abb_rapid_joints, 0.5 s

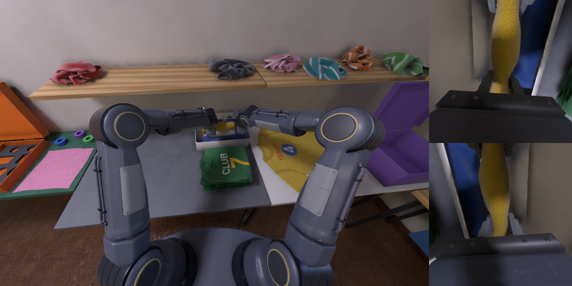R joints -2 39 13 88 -54 25 -51, 656 -107 130, 63 17 -76, 76 9 65, 34. L joints -20 45 8 84 -69 36 -16, 643 18 129, 65 -3 -76, -76 -8 -64, 35. Torso joints 402. Base. Head 0 48. Camera 52 0 654, 67 0 -74, 0 -100 0
T_ROB_R: MoveAbsJ [-2.5,38.9,13.0,87.7,-54.4,24.7,-51.3], vmax, fine, tool0;
T_ROB_R: g_MoveTo 34.0;
T_ROB_L: MoveAbsJ [-19.6,45.4,8.1,84.3,-69.3,36.3,-16.2], vmax, fine, tool0;
T_ROB_L: g_MoveTo 34.6;
Set_torso [402.2];
Set_base [0.0,0.0,0.0];
Set_head [0.1,47.9];

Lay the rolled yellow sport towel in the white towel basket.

T_ROB_R: MoveAbsJ [0.1,52.5,19.4,66.3,-48.0,36.3,-63.7], vmax, fine, tool0;
T_ROB_R: g_MoveTo 33.7;
T_ROB_L: MoveAbsJ [-13.2,56.3,13.7,65.3,-60.5,41.6,-33.7], vmax, fine, tool0;
T_ROB_L: g_MoveTo 34.0;
Set_base [0.0,-0.1,0.0];
Set_head [0.3,47.9];
